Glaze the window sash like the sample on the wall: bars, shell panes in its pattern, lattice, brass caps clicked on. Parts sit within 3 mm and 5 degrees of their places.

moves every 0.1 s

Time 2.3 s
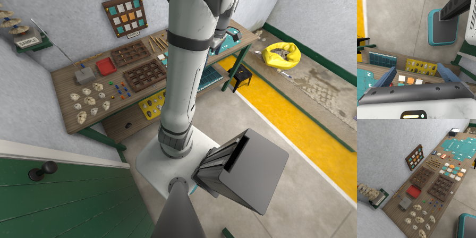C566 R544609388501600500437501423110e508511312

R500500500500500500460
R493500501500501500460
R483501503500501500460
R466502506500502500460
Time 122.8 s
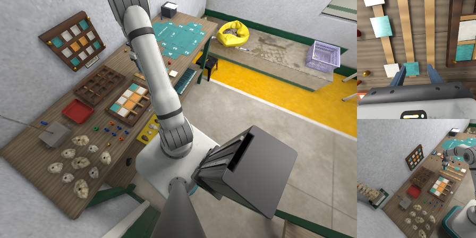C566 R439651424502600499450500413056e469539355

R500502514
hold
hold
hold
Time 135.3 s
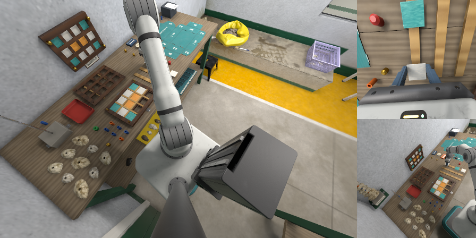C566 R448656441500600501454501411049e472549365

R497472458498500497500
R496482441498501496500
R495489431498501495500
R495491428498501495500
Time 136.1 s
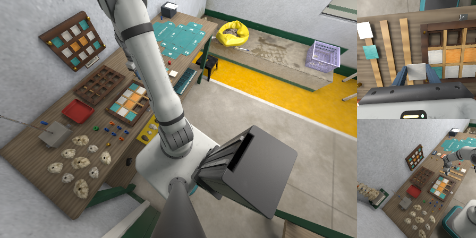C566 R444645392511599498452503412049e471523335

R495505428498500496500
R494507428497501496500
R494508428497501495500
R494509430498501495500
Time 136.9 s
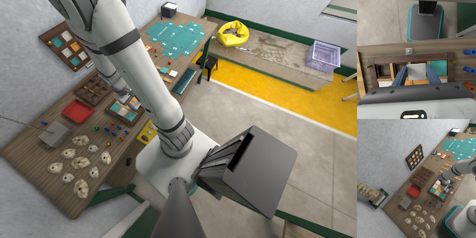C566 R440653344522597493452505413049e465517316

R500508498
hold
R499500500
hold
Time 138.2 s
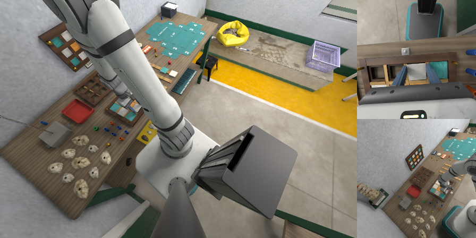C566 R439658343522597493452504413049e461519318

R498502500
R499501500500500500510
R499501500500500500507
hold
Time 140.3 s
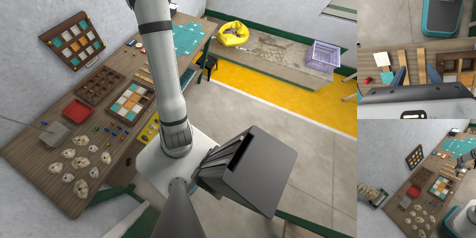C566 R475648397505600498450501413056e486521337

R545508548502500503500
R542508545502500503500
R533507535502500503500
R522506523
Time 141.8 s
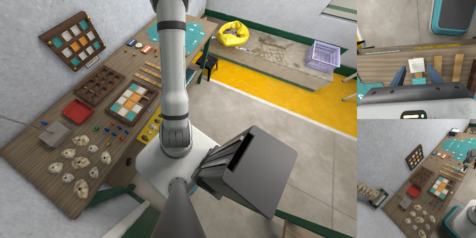C566 R494653417500600501451501413056e496529351

R501521500500496500500
R501523500500496500500
R500518499
R500511500
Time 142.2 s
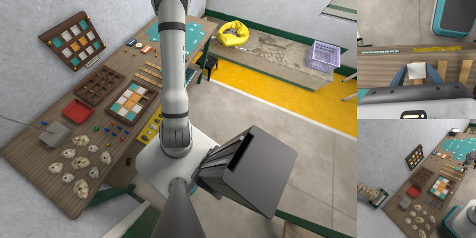C566 R495661417500600500455500411056e496533355

R500504500
hold
hold
R500500500500500500488
hold
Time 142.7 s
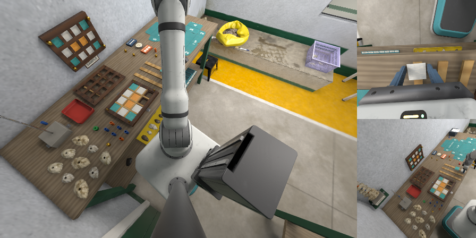C566 R495662417500600501455501411055e496533356

hold
hold
hold
R500500499500500500493
R500500499500500500504
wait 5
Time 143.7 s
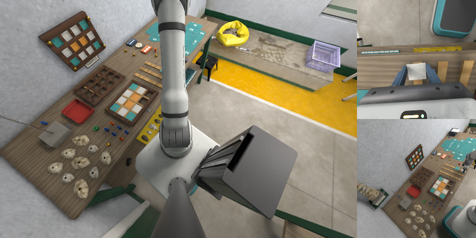C566 R495662417500600500455501411049e496533356

R500492500
R499482499
R495471494
R489467486500500499500
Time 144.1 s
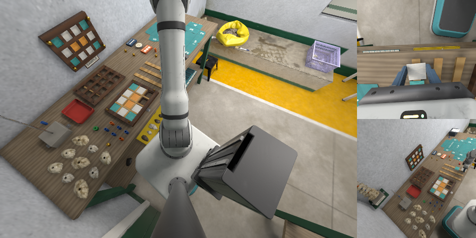C566 R493654415500600501455501411049e495530352

R478473472499501497500
R468482459498501496500
R462489450498501495500
R460491448498501495500
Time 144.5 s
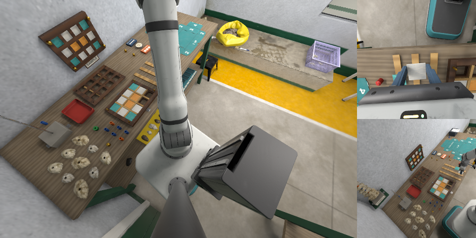C566 R481647399507600499454502411049e489522339

R459494447498501495500
R459497448498501495500
R459502448498501495500
R459505448497501495500
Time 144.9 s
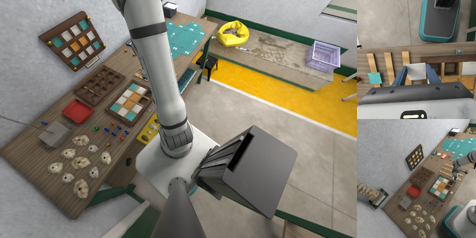C566 R464646379514599497453504412049e481517328

R459507447497501495500
R460508449498501495500
R467512457498501496500
R475516468498501497500
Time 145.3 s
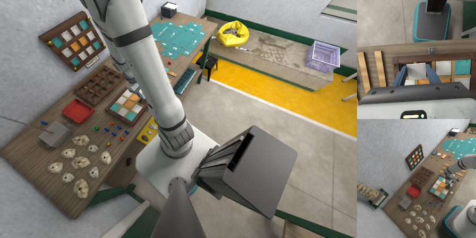C566 R450650360521598494452505412049e472517322

R486517483
R494514493
hold
R500503500
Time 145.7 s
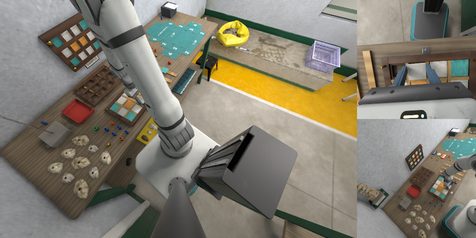C566 R447655357521598493452504413049e467519323

hold
hold
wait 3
R500501500
R500503500500500499500
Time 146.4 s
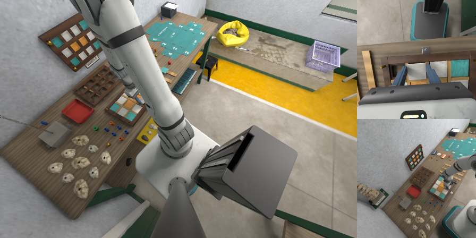C566 R447655357521598493452504413049e467519324

R499505500
R498506500500500499500
R498505500
R498504500
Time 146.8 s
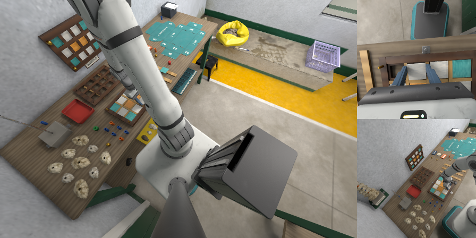C566 R446658357522597493452505413049e465520325

R498502500
R499501500500500500510
R499501500500500500507
hold
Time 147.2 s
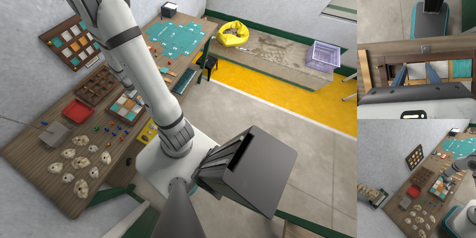C566 R446658357522597493452505413056e464521326

R500500500
hold
hold
hold
R500492501
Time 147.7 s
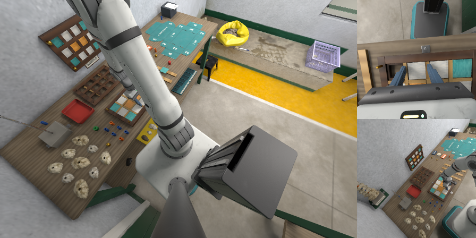C566 R446658357522597493452505413056e464521326

R502485504
R507480516500500502500
R514481529501501503500
R520484544501501504500
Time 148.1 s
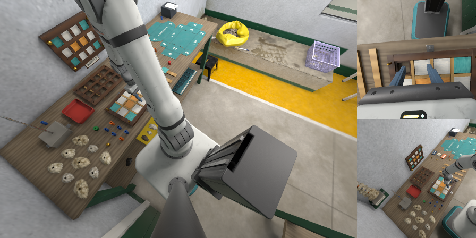C566 R449652363520598494451504413056e470518324

R524489553502500505500
R526493558502500505500
R527494558502500505500
R527497557502500505500
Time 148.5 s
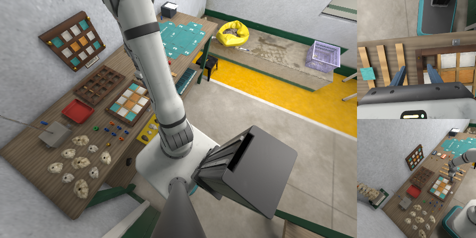C566 R457648382514599495451503413056e477520332

R526501558502500505500
R526505558502500505500
R526507558503500505500
R526508557503500505500
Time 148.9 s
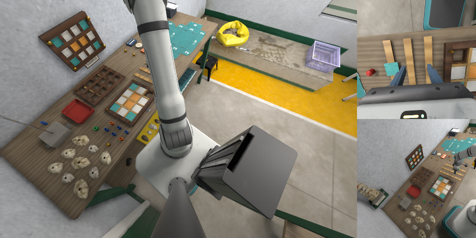C566 R469649407506600498451501413056e483526344

R525508554503500505500
R519507542502500504500
R512505527
R505503512501500501500
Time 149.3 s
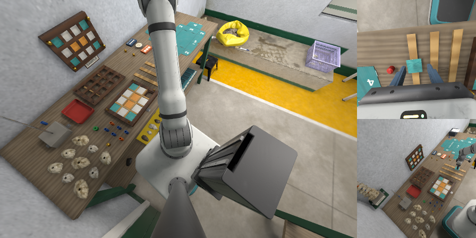C566 R478652424500600500451500413056e488533354

R501501504
hold
hold
hold
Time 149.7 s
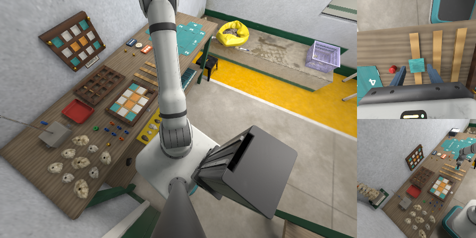C566 R478652426500600501450501413056e488533355

R500500500
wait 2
R500506500500499500500
R500513500500498500500
R500520500500497500500
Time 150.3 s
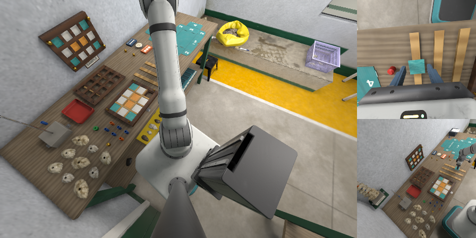C566 R478655426500600501452501412056e488535356

R500522500
R501519500500498500500
R501512500
hold
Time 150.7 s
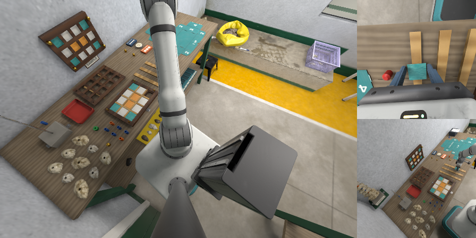C566 R478662426500600501454501411056e487538360

hold
hold
R500500500500501500488
hold
R500500500500500500500
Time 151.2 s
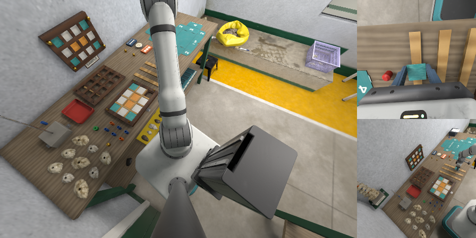C566 R478662426500600501453501412050e487538360

hold
hold
R500500500500500500493
R500500500500500500504
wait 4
R500491500
R499481499500499500500
R497471494500495499500
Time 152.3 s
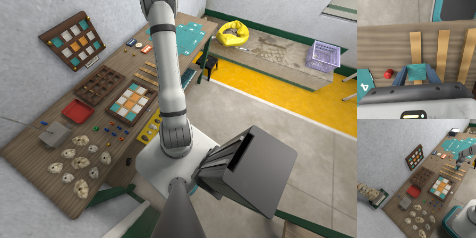C566 R478659426500600501454501411049e488537358

R494468486500489498500
R489474474499479497500
R484484464499470496500
R481492458500465495500
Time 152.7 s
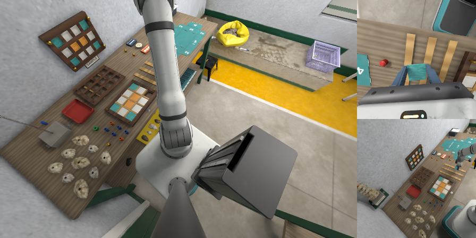C566 R474649417504600501479501402049e485528348

R480494456501463494500
R480495456501462494500
R480497457502462494500
R480501457503463495500
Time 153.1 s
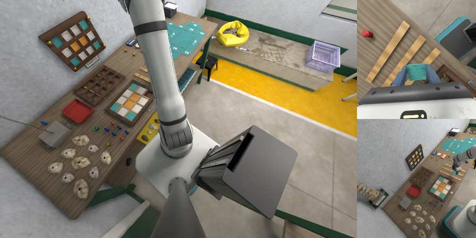C566 R466647399511599507531503405049e481521336

R479504457503463496500
R479505457503463496500
R479506459504464497500
R482509465504469498500
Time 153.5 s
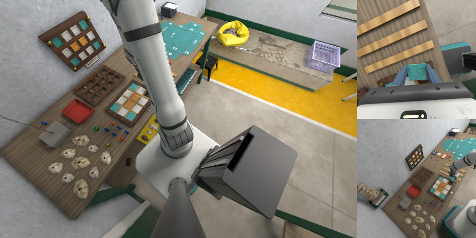C566 R458649384511598516569504428049e477516324

R486513473503476499500
R492515485501486499500
R496513493500494500500
R499508499
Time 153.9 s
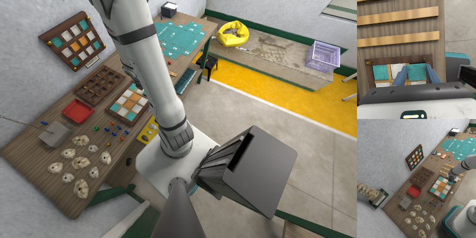C566 R453654375507597522587504452049e474517323

R500503500
hold
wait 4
R500501500
R501503500
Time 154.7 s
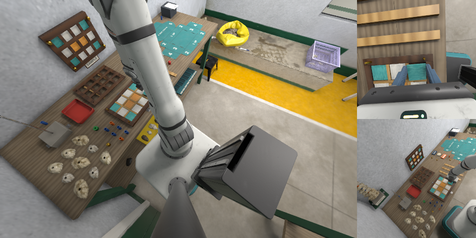C566 R453655375507597522587505452049e474517324

R501505500500500499500
R501506499
R500505498
R501504498
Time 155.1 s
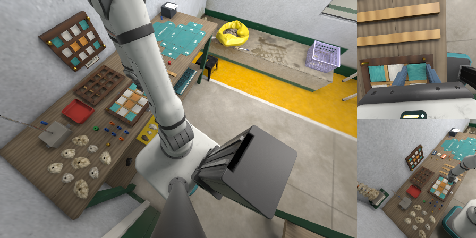C566 R453657375508597522587504452049e473518326

R501502498
R501502499500500500510
R500501499500500500507
hold
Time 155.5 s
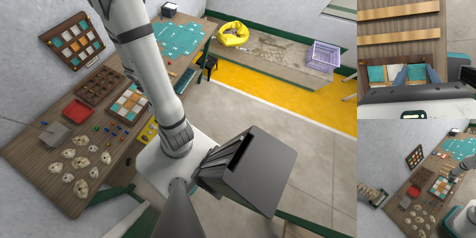C566 R453658374508597522587504451050e472518326

hold
hold
hold
R500492500
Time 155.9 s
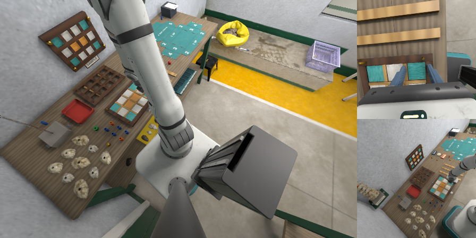C566 R453658374508597522587504451056e472518326

R499483499500502500482
R497477496499509500500
R494477493498517501500
R489483491496526502500
